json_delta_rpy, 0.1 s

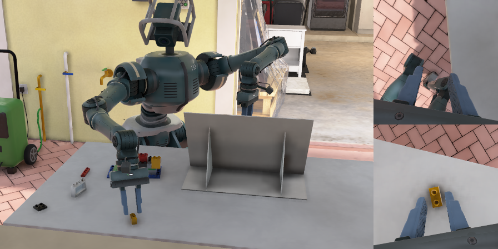R 624 -527 36, 35 -11 -93, -31 -95 0, 29. L 388 139 129, -1 -1 -100, 41 -91 0, 40. Base. Camera 1723 -1111 737, -77 55 -33, 58 82 1

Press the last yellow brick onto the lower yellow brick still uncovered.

{"right": {"position": {"x": -0.5, "y": 0.1, "z": -4.5}}}
